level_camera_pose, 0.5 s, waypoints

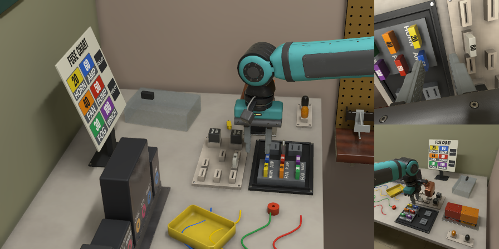R 139 787 1210, 0 100 0, -98 0 18, 36. Base. Camera 864, -2 51 86, 100 4 0
R535697553500600500402500518036 B500500500

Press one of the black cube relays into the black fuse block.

R524698581500600500402500519042
